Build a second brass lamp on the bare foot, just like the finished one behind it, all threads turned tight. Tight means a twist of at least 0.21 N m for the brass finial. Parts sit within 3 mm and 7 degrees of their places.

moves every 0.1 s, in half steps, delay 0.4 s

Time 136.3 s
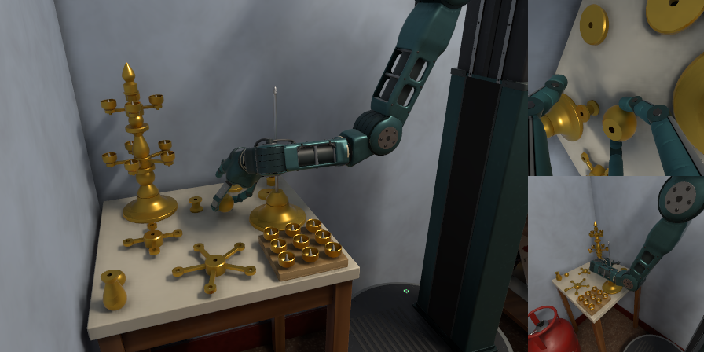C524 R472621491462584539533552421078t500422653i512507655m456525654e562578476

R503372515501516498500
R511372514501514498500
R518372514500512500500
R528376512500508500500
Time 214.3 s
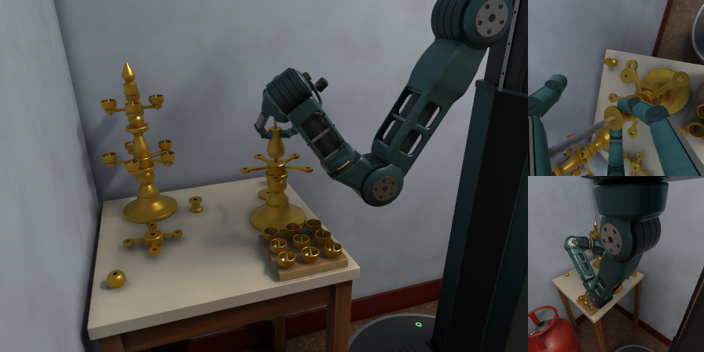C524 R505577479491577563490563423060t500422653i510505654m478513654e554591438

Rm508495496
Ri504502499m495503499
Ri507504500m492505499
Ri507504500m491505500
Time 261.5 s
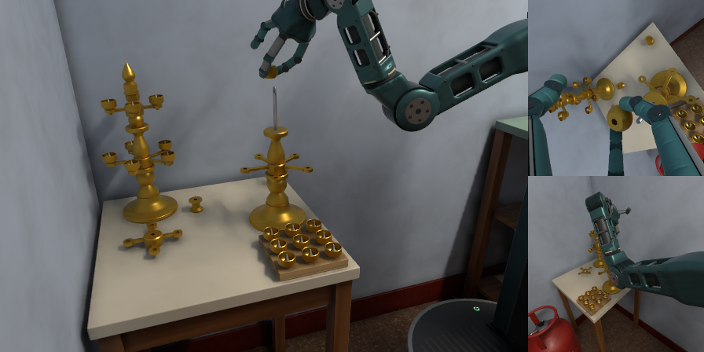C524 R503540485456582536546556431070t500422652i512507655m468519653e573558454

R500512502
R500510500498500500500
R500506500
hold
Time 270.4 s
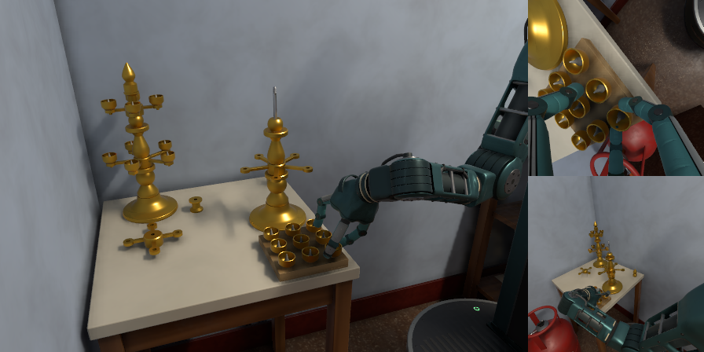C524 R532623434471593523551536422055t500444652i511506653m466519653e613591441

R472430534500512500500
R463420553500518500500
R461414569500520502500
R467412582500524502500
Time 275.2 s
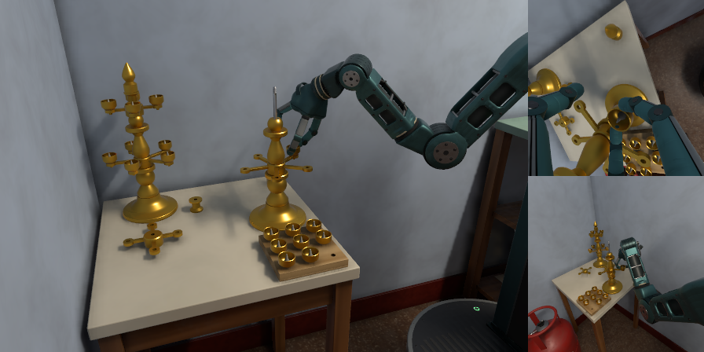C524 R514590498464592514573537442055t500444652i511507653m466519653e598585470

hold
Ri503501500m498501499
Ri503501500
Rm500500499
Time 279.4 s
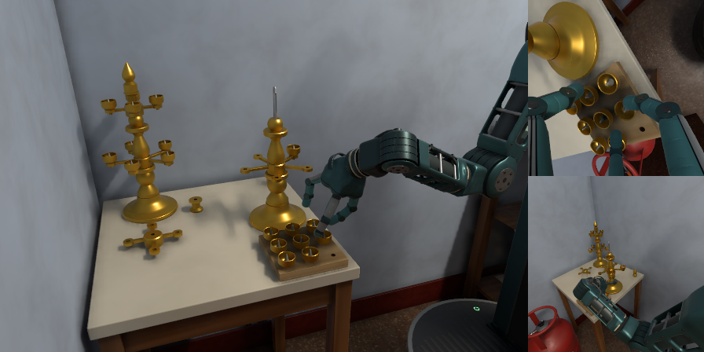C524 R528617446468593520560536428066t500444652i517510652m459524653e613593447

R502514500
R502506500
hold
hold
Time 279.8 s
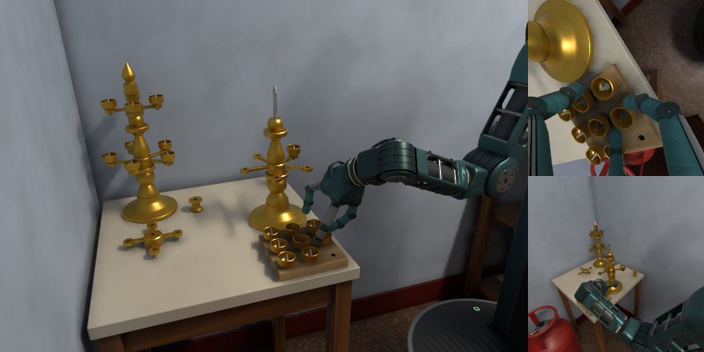C524 R528623447469593521559536428066t500444652i517510652m459524653e615593448

Ri497499500m505497500
hold
hold
Ri497499500m504498500
Rm504498500
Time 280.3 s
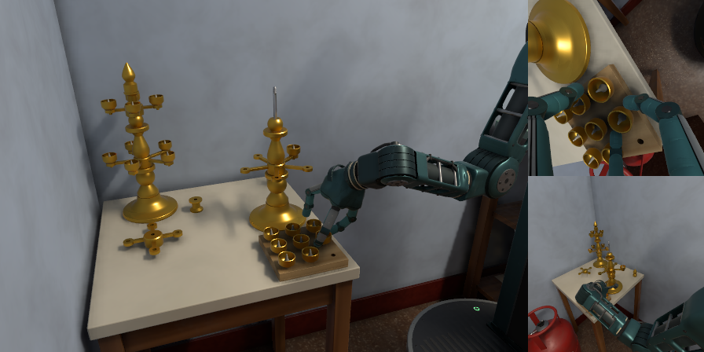C524 R528623447469593520559536428065t500444652i517510652m459523653e615593448

Ri497499500m504497500
Ri497498500m504497500
hold
Ri497498500
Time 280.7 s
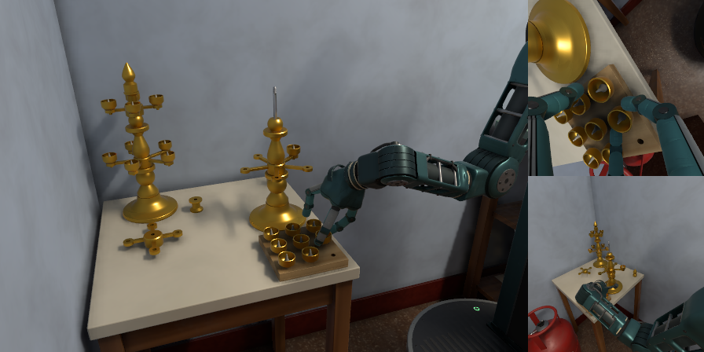C524 R528623447469593520559536428059t500444652i514508652m464521653e615593448

hold
Ri497498499
hold
R500498500
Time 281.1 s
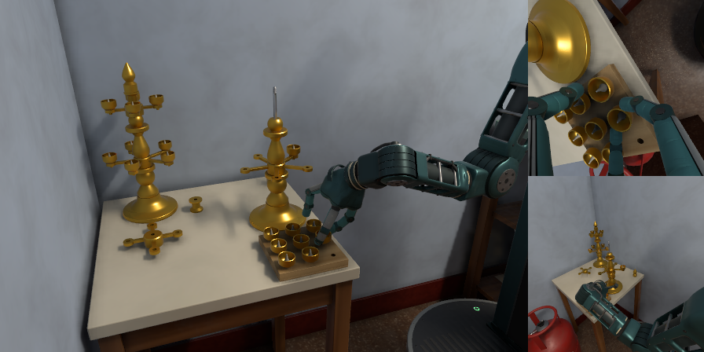C524 R528623447469593520559536428057t500444652i512507653m465520653e615593448

R500490500
R500478500
R498470500
R496466502500502500500
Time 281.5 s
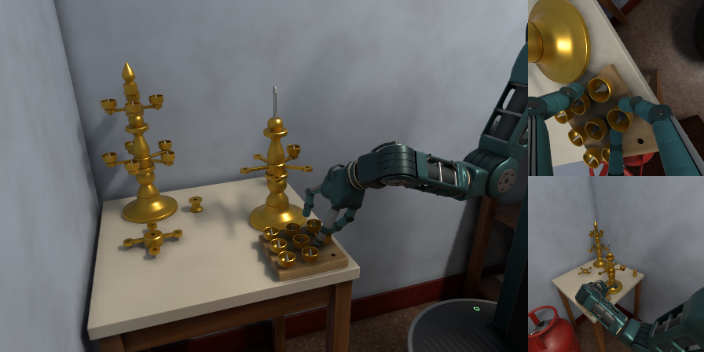C524 R528623447469593520559536428056t500444652i511507653m465520653e615593448

R492452504500506500500
R484432508502512500500
R478412514502518500500
R476398524502524500500
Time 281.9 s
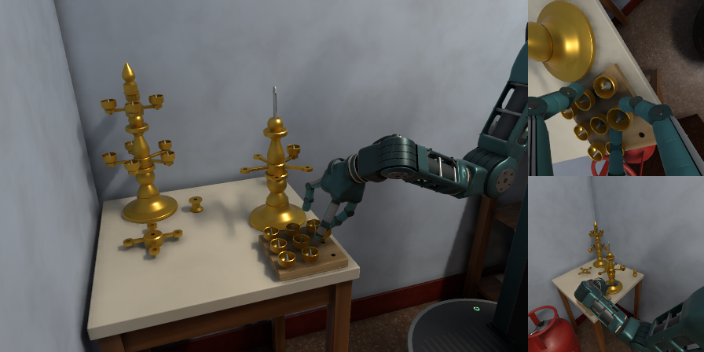C524 R528618447469593521559536428056t500444652i511507653m465520653e613593447

R481402540502532498500
R487412556502536498500
R487432566502536500500
R485450568502530500500
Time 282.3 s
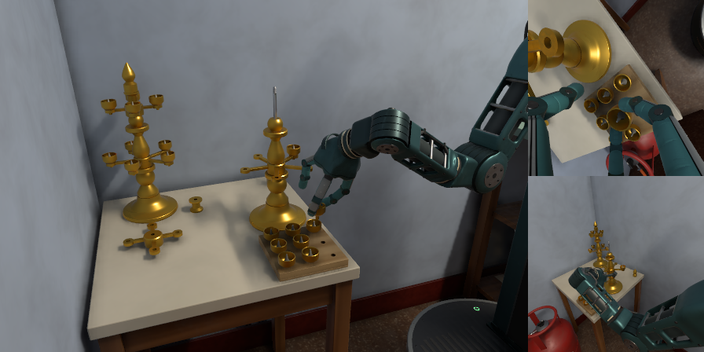C524 R524601450471592525550537422056t500444652i511507653m465520653e603586444

R485470554502520500500
R487484536502510500500
R492494516502504500500
hold
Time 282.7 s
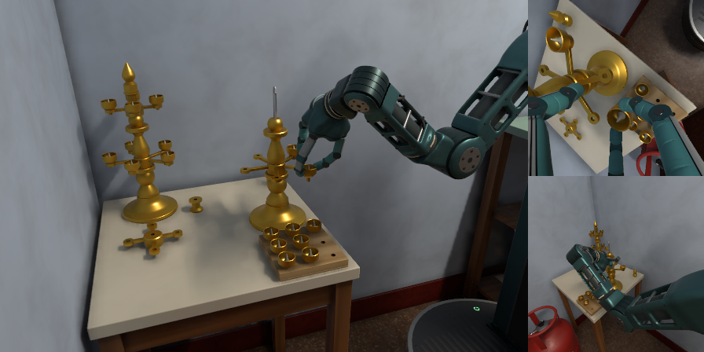C524 R522586463479592532530537412056t500444652i511507653m465520653e591578445

R500498500
hold
R502500502
R508502514502500500500
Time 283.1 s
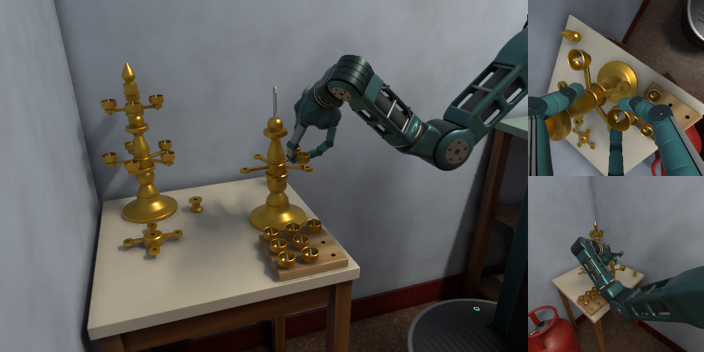C524 R520584467481592534526538411056t500444652i511507653m465520653e588575446

R514502526504500498500
R519504534
R520506532502500496500
R512510522502500498500
R504512510
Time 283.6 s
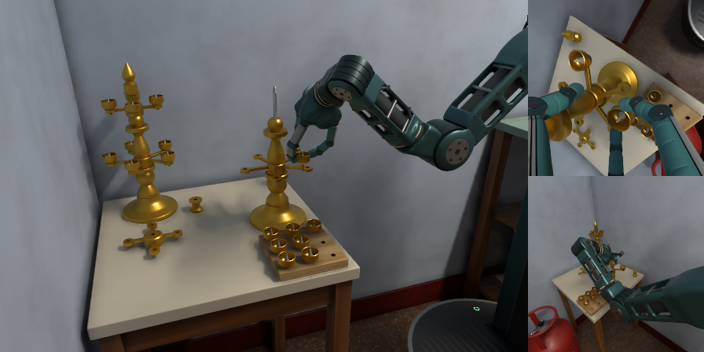C524 R521584469481592535526539412056t500444652i511507653m465520653e589577447

R502514502
R500512500
hold
hold
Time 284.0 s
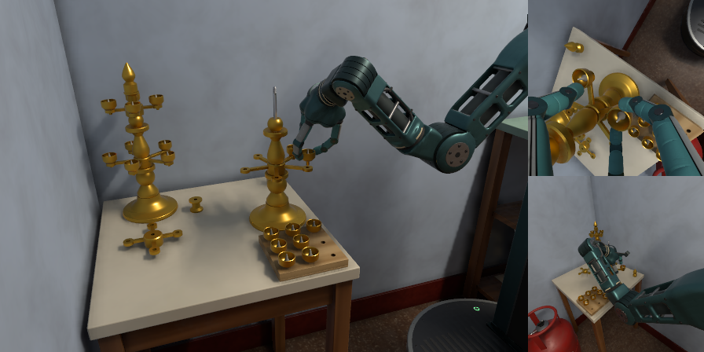C524 R524586475482591536526540412056t500444652i511507653m465520653e591579450

R500500498
hold
hold
hold
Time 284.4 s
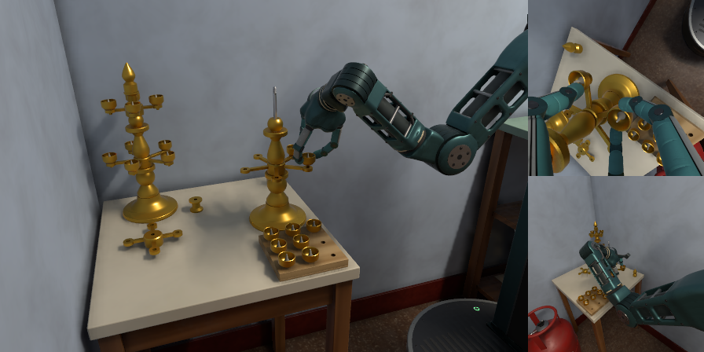C524 R524588475482591536526540412056t500444652i511507653m465520653e592580450

R500508500
R502516504500498500500
R504514514500490500500
R504504528500482500500
R503500542500472500500
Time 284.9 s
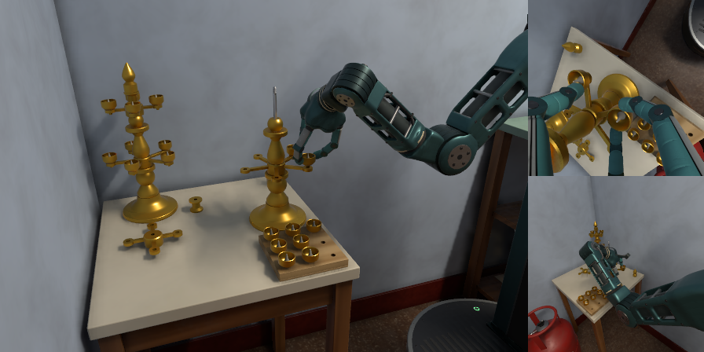C524 R524588475482591536526540412056t500444652i511507653m465520653e592580450

R499502550500466500500
R493500554500464500500
R487500554500464500500
R479500550500464500500
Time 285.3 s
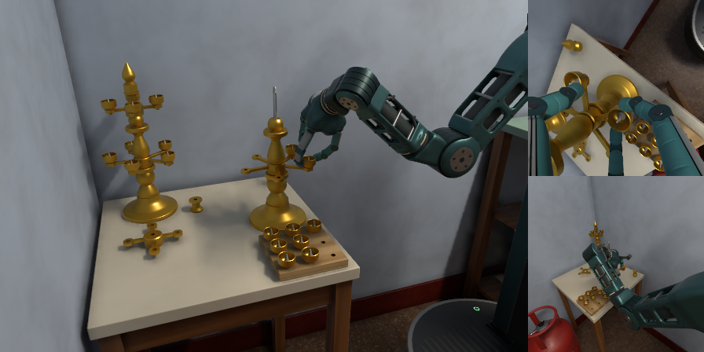C524 R524590480478591534537540416056t500444652i511506653m465520653e596584454

R473500546500464500500
R471500540502466502500
R472500534502470502500
R476500524500478502500
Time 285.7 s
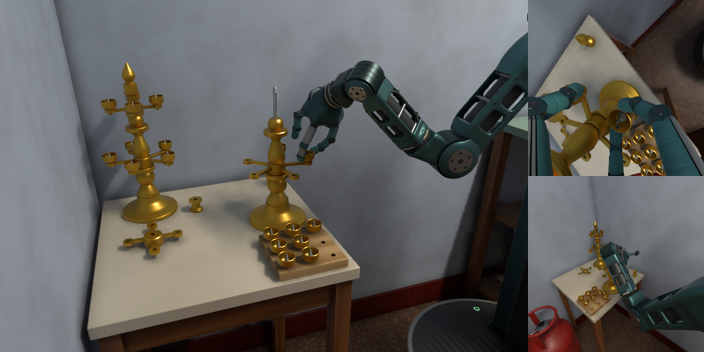C524 R522590489471592528555540426056t500444652i511506653m465520653e599587462

R482500516500486500500
R490500508500492500500
hold
hold
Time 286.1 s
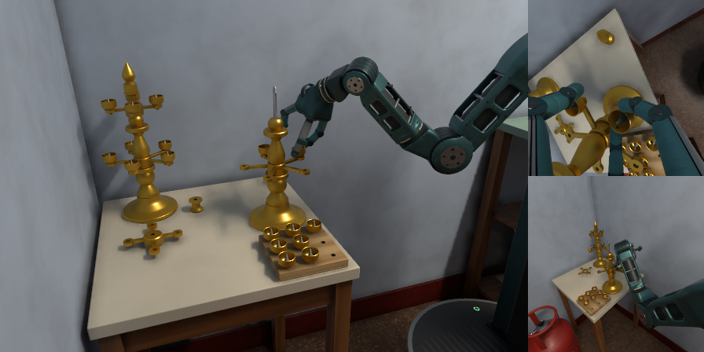C524 R516590496465591521570540441056t500444652i511506653m465520653e599586468

hold
Ri503501500m495503500
Rm494503501
Rm494504501
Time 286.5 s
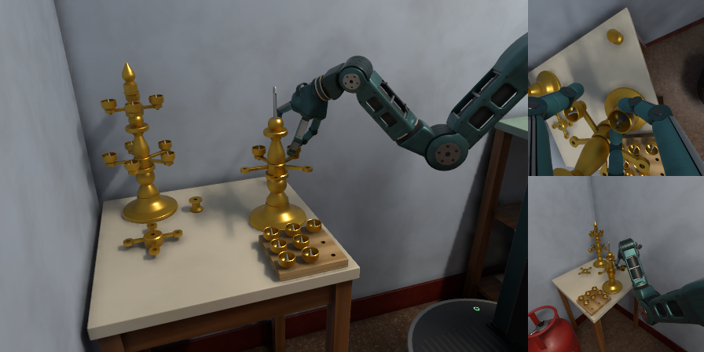C524 R515590498464591519573540445056t500444652i511506653m465520653e599586469

Ri503501500m496503500
Rm498501499
Ri503501500m499501499
Ri503502500
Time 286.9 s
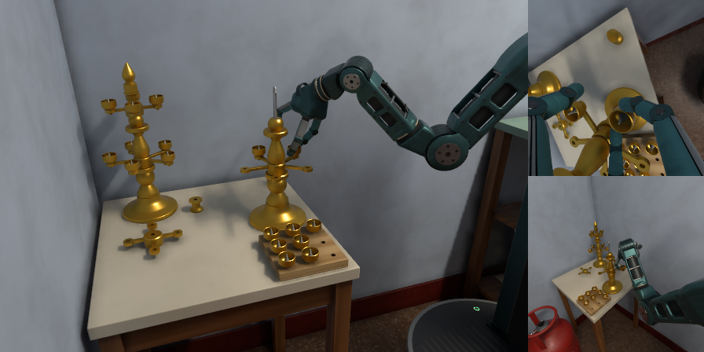C524 R515590498464591519573540445061t500444652i513507653m460523654e599586469

hold
hold
hold
R500484500
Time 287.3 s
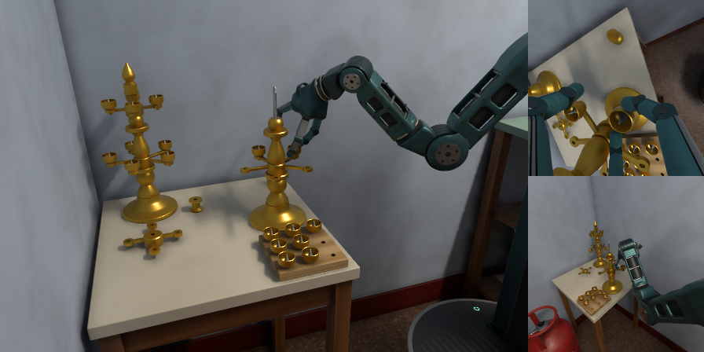C524 R515590498464591519573540445064t500444652i515509653m458524653e599586469

R502470498
R508468492502504502500
R514478484502506504500
R524484468502510508500
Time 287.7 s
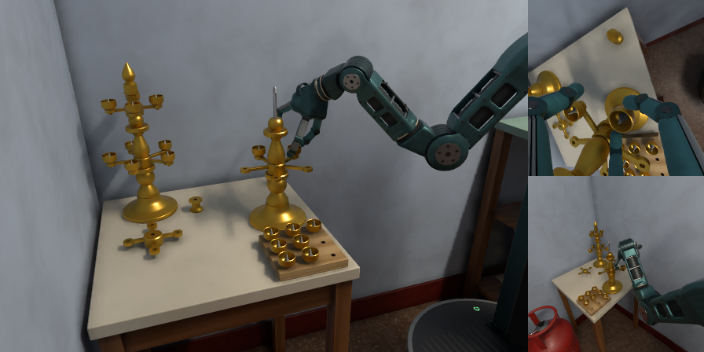C524 R515589498464591519573540445066t500444652i517510653m458524653e598586469

R535492453500512508500
R541502431498512510500
R541512415494512510500
R535522403490508508500
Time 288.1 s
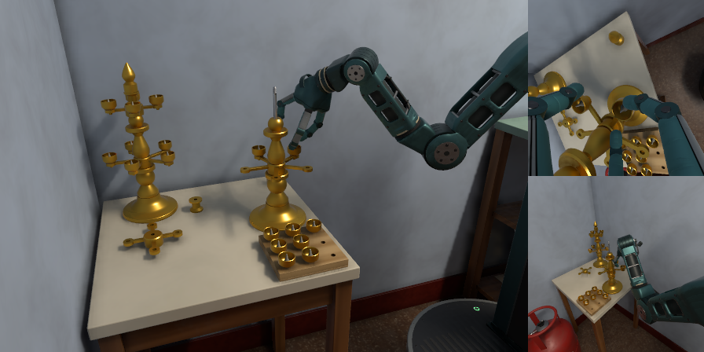C524 R518584493462590522568544441066t500444652i517510653m458524653e598586467

R528528398488504506500
R516534398490500504500
R505540402490498500500
R495544414492496498500
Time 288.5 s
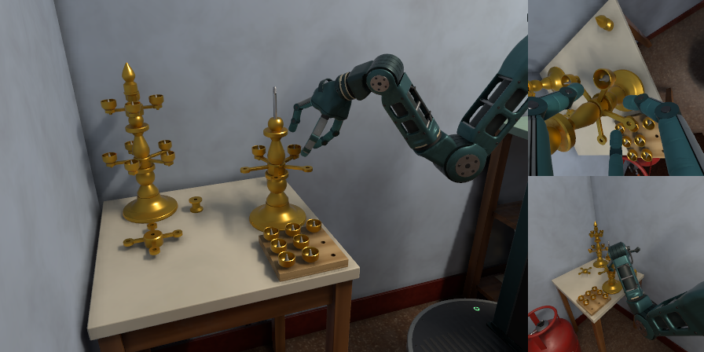C524 R525586478457588521561545435066t500444652i517510653m458524653e606591458

R491546428494498496500
R487558436494502492500
R485568442494506488500
R481570454496506488500
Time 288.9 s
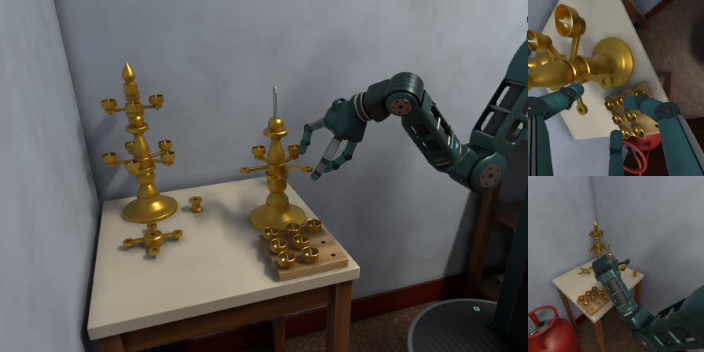C524 R527593458456589515561542433066t500444652i517510653m458524653e611592452

R477562466498508490500
R470550476502508492500
R466538485506506494500
R468526494506504496500
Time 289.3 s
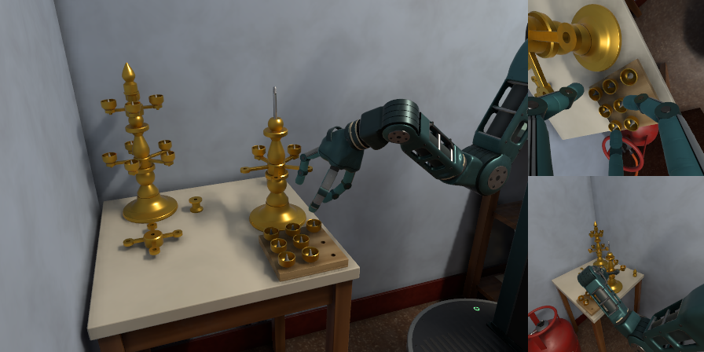C524 R524607446463592514562535430066t500444652i517510653m458524653e610591447

R474518498506502498500
R486508500
R496502500502500500500
hold
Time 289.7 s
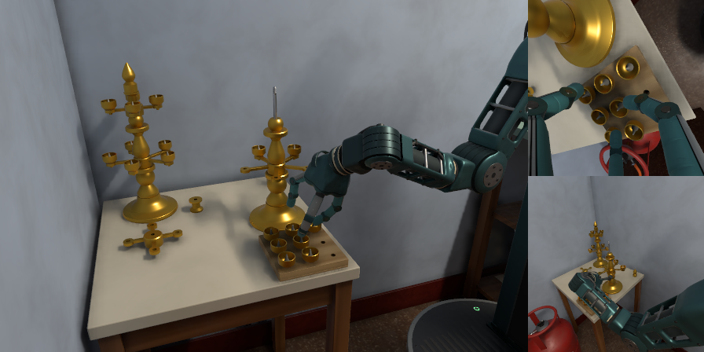C524 R518615442468593518560535428066t500444652i517510653m458524653e605588444

R500500500
R498502500
R498518502
R498532502
R500534502
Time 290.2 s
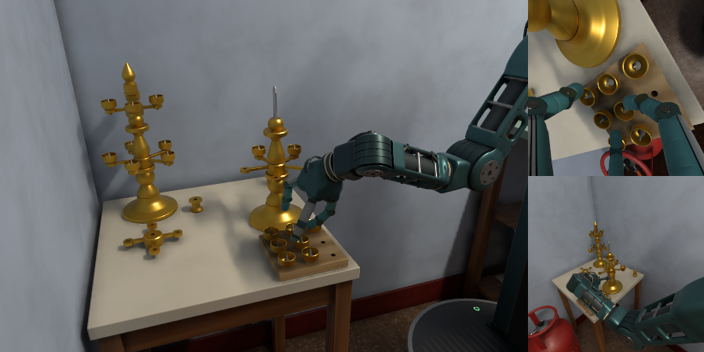C524 R516616443469593520560536428066t500444652i517510653m458524653e603586443

R500526500
R502514500
R502506500
R500500500
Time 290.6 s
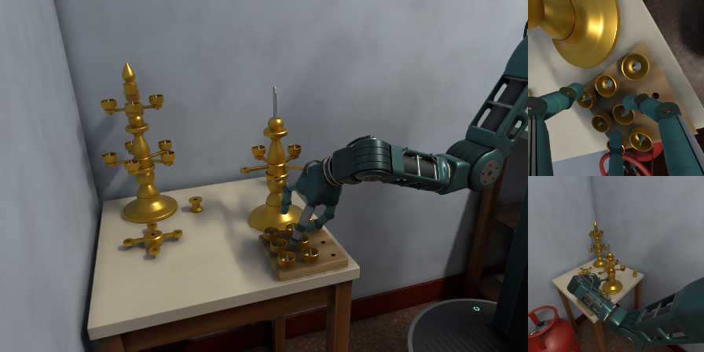C524 R515621443469593520560536428066t500444652i517510653m458524653e604587444

hold
hold
hold
Ri497499500m506497499
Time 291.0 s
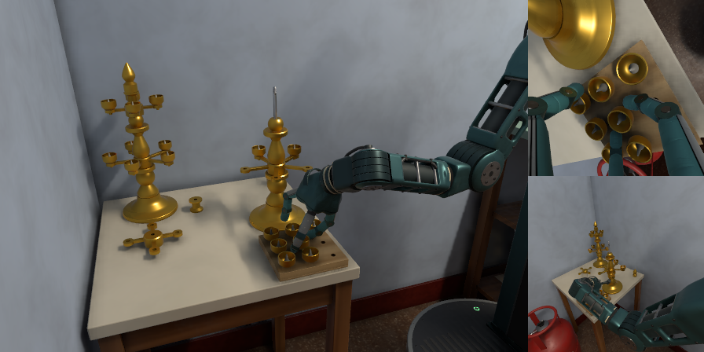C524 R516623443469593520560536428066t500444652i517510653m458524653e604587444

hold
Rm505497500
Ri497498500m504498500
Rm504498500
Ri497498500m504498500
Ri496498499m504498500
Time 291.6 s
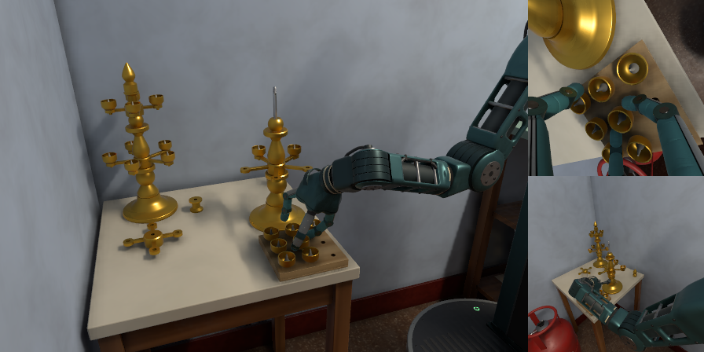C524 R515623443469593520560536428061t500444652i515509653m463521652e604587444

Ri496498499m504498500
Ri496498498m504498500
Rm505497499
hold
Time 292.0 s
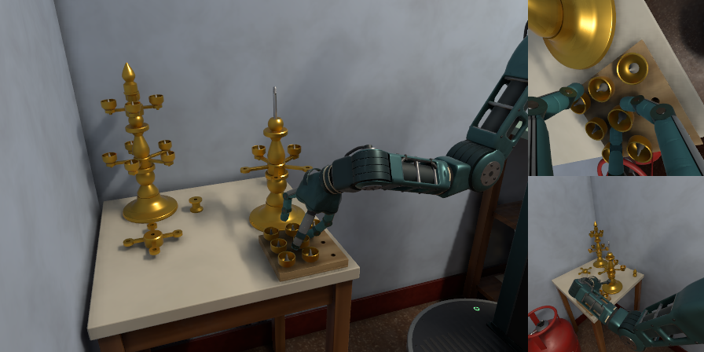C524 R515623443469593520560536428057t500444652i513507653m466520653e604587444

Ri497498499m506497499
hold
R500492500
R500484500
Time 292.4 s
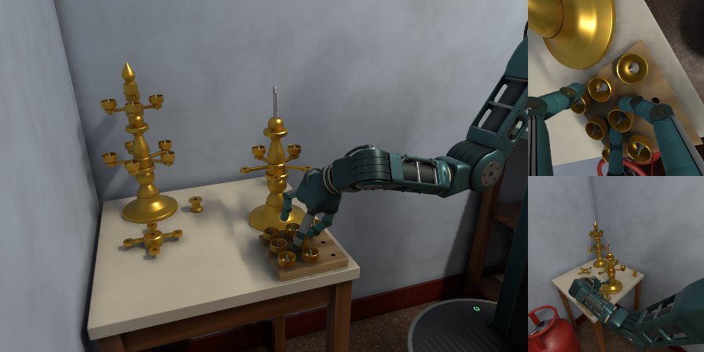C524 R515623443469593520560536428056t500444652i512507653m466520653e604587444

R500478500
R502478500500502500500
R506478500500506500500
R514476502500510502500
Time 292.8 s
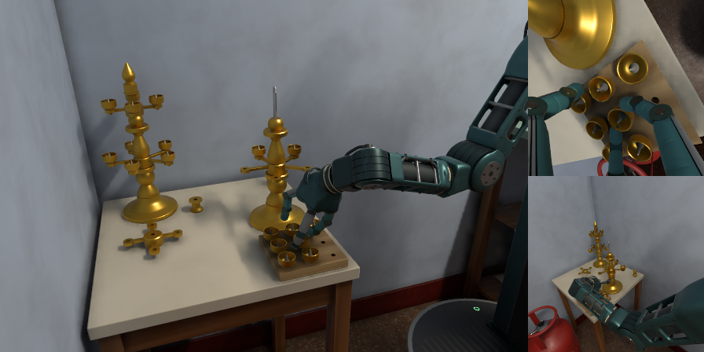C524 R515622443469593520560536428056t500444652i512507653m466519653e604587444

R524462506500520502500
R532444512500528500500
R522418524500532500500
R511402538500532502500
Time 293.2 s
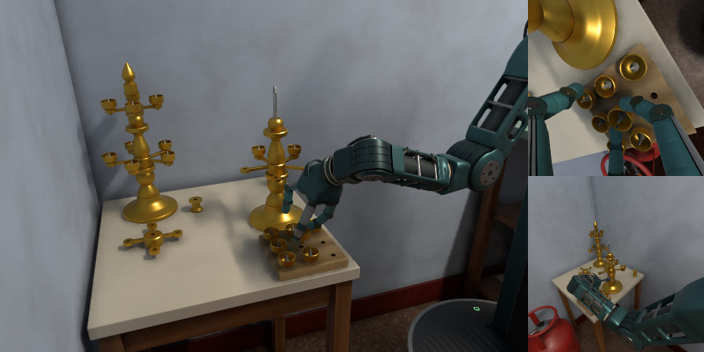C524 R517617443469593521557536426056t500444652i512507653m466519653e603587443

R503400556500530502500
R501410568500526500500
R497430574500522500500
R493448572500516500500
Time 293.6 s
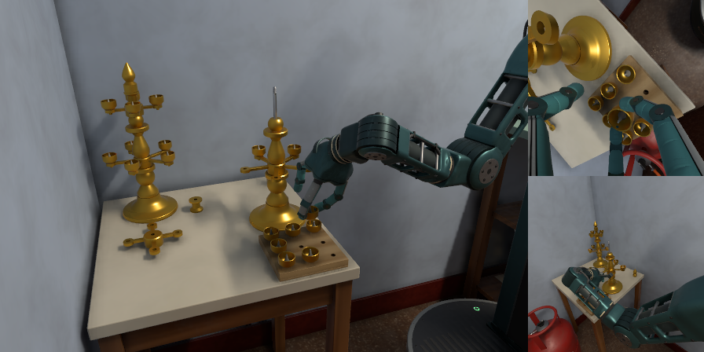C524 R522602448472592527540537416056t500444652i512507653m466519653e599583441

R489468558500510500500
R489482538
R494492518500500500500
hold
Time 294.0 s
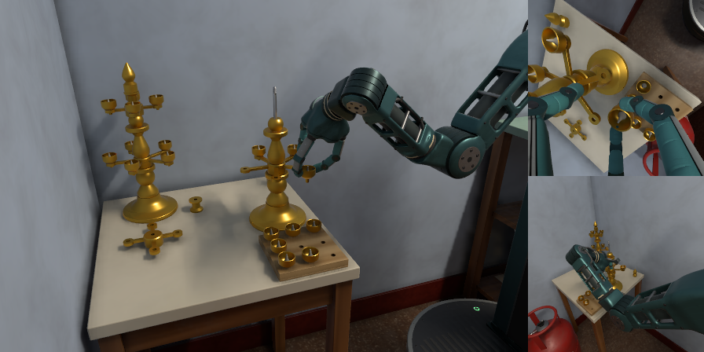C524 R521587462477592531526536410056t500444652i512507653m466519653e591578445

hold
hold
R506502514502500500500
R514502528502500498500
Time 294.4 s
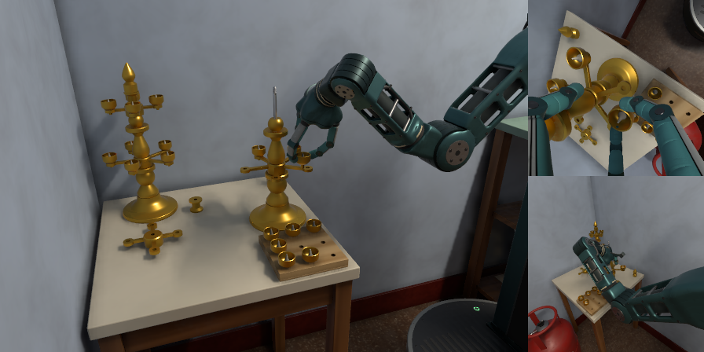C524 R520584468477592531524536410056t500444652i512507653m466519653e589577447

R517504536502500496500
R516506532502500496500
R510510520502500496500
R504514508
R500514500
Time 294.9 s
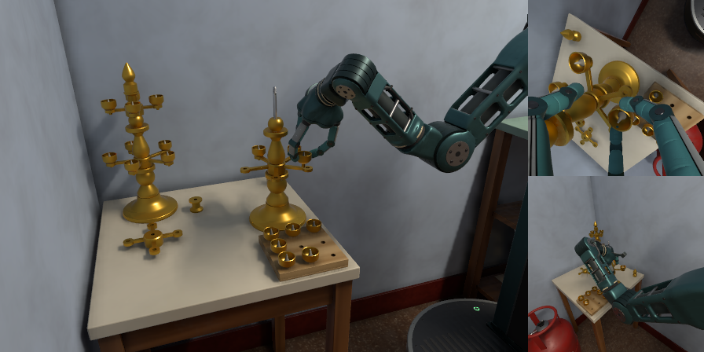C524 R522585471478592531525537410056t500444652i512507653m466519653e590578449

R500512500
R500506500
hold
hold
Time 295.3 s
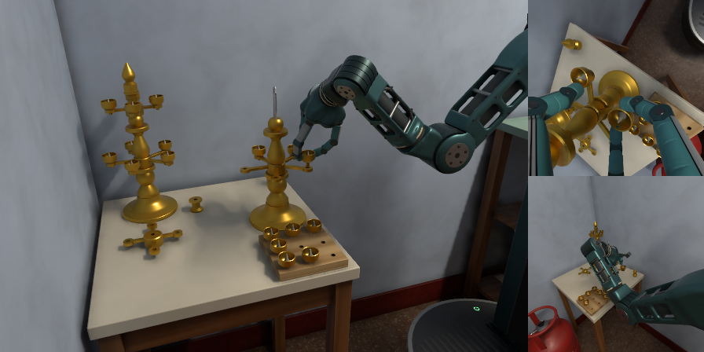C524 R523587475480592532526537411056t500444652i512507653m466519653e591580451

R500508500
R500516502
R504514512500492500500
R506504526500482500500
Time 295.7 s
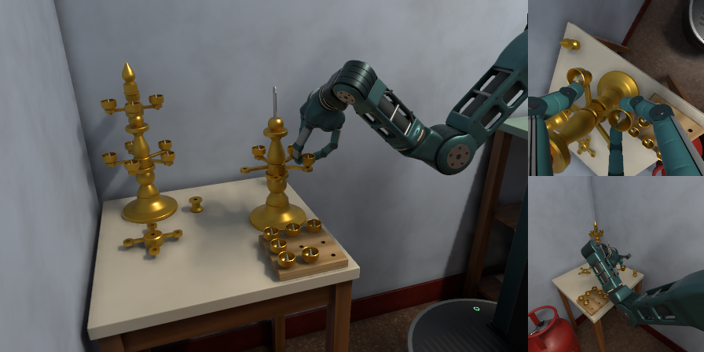C524 R523588475480592532526537411056t500444652i512507653m466519653e592580451

R503500542500472500500
R499500552500466500500
R493500556500462500500
R487500554500462500500
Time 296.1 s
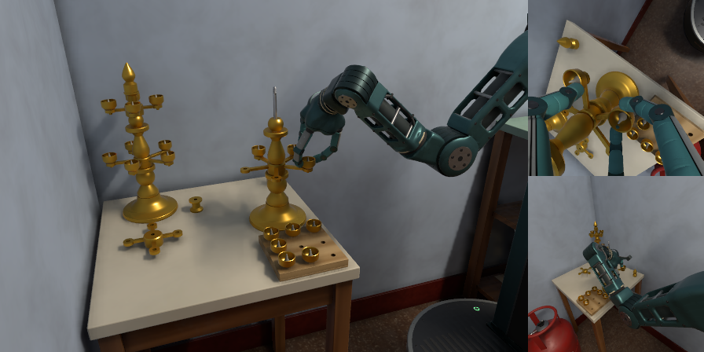C524 R524590478477592531533537413056t500444652i512507653m466519653e594582453

R479500550500464502500
R473500546500466502500
R469500540500468502500
R470500534500470500500
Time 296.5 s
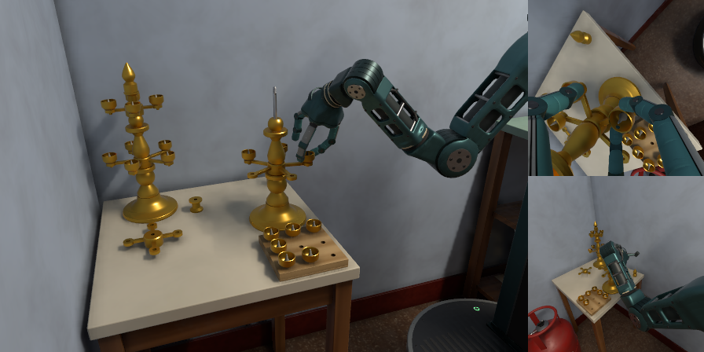C524 R522590488471593524552536423056t500444652i512507653m467519653e599586461

R476498524500478500500
R482500514500484502500
R490500506
hold
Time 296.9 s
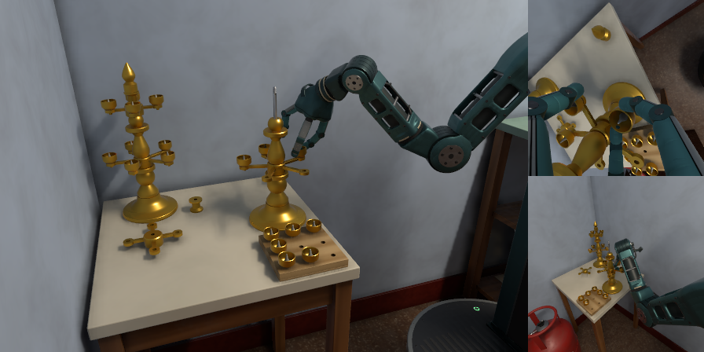C524 R516590497466593516570536439055t500444652i512507653m467519653e598586468

hold
hold
Ri503501500m495503501
Rm494503501
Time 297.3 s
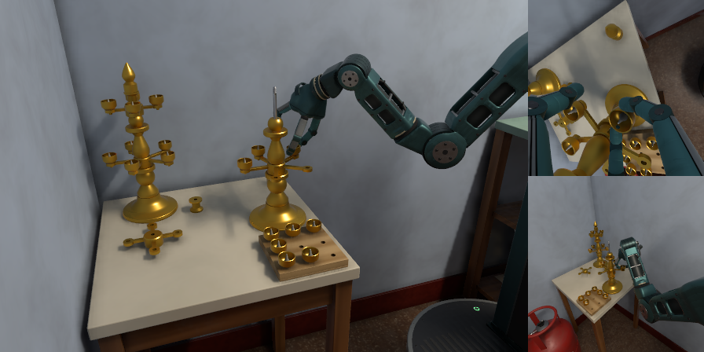C524 R514590498464592514573537442055t500444652i512507653m467519653e598585470

Rm494503501
Ri503502500m496502500
Rm497502499
hold
Rm498501499
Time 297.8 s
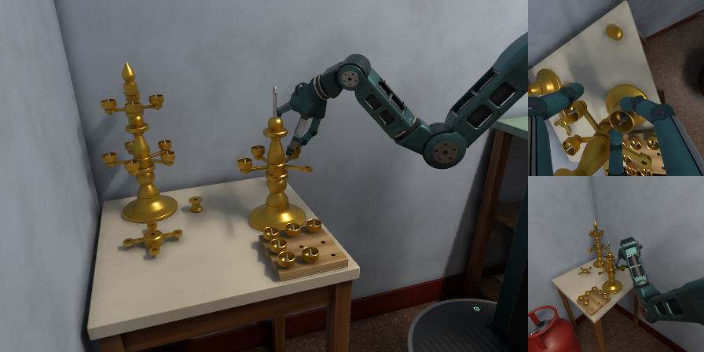C524 R514590498464592514573537442060t500444652i514508653m463522654e598585470

Ri501501499
hold
hold
hold
